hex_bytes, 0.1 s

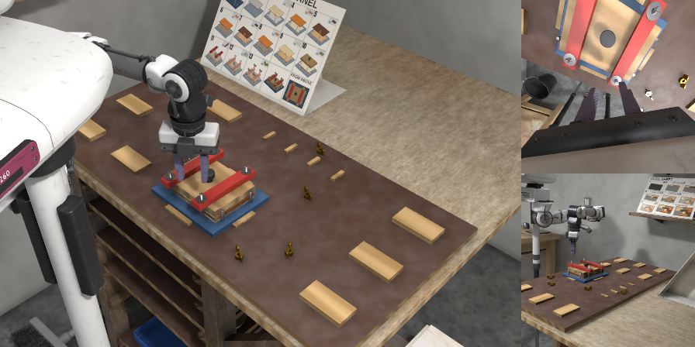R -138 822 1002, 0 100 0, 99 0 -11, 38. Base. Camera 1837, 0 63 77, 100 0 0

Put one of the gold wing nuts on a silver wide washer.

7298D37FF80480378CA7D800800800
